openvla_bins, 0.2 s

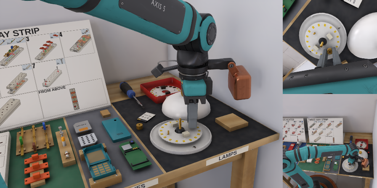R 129 68 664, 7 92 40, 6 -40 91, 16. Camera 369, -7 -92 -39

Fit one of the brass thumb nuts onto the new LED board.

128 127 127 135 206 161 1
